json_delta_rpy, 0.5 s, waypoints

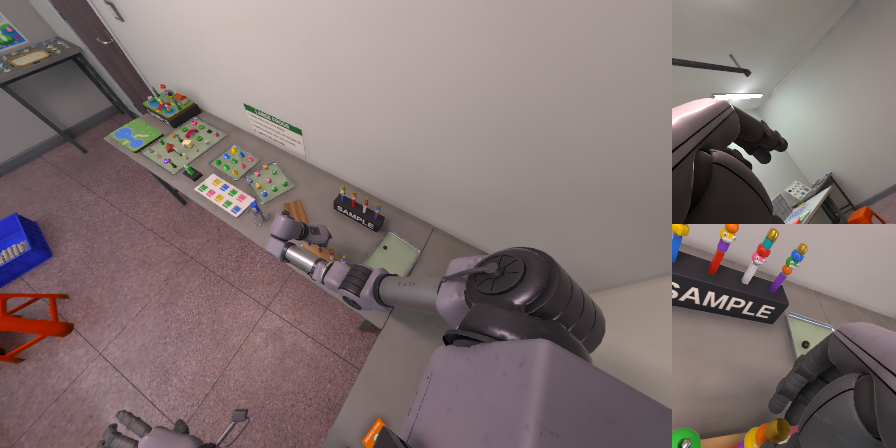R 474 -346 162, 0 1 -100, -62 -78 -1, 22, tips 15 28 124, 22 65 126, 5 65 125, -11 40 66, -27 38 59. L 443 258 384, 75 26 -61, -59 -17 -79, 96, tips 15 12 123, 26 -105 124, 5 -106 125, -16 -106 122, -40 -102 103. Base. Camera 197 -55 983, 28 -42 -87, -83 -55 0

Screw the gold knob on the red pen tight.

{"right": {"position": {"x": -1.2, "y": 1.7, "z": 2.3}, "rotation": {"roll": -0.5, "pitch": 0.1, "yaw": 63.9}, "thumb": {"thumb_x": -0.1, "thumb_y": 0.2, "thumb_z": 0.0}, "index": {"index_x": 0.3, "index_y": 0.1, "index_z": 0.0}, "middle": {"middle_x": 0.0, "middle_y": -0.1, "middle_z": 0.0}, "ring": {"ring_x": -0.1, "ring_y": 0.0, "ring_z": 0.2}, "little": {"little_x": -0.1, "little_y": 0.0, "little_z": 0.1}}, "left": {"position": {"x": 0.2, "y": -0.3, "z": 0.2}}, "base": {"forward": 0.1, "left": 0.0, "turn_left": 0.0}}
